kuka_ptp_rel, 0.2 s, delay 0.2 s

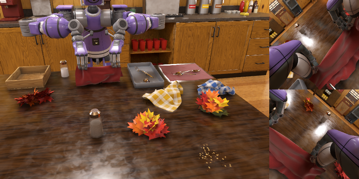R joints 123 38 -87 112 55 -77 69, 559 -63 867, 0 0 -100, 99 15 0, 0, tips 16 45 122, 19 57 126, 4 53 124, -12 50 122. L joints 125 48 -90 115 61 -66 55, 550 100 866, 0 0 -100, -94 33 0, 0, tips 15 -45 121, 21 -57 125, 5 -55 124, -13 -54 122. Torso joints 293. Base. Camera 1669 21 1258, -89 15 -44, 17 99 0

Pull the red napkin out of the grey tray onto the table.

R: PTP_REL {A1 -1.13, A2 -1.02, A3 -0.40, A4 -3.28, A5 -0.81, A6 1.99, A7 -1.44}
R: GRIP(0.3)
L: PTP_REL {A1 -0.04, A2 -1.27, A3 -1.93, A4 -3.27, A5 -0.25, A6 2.60, A7 -0.88}
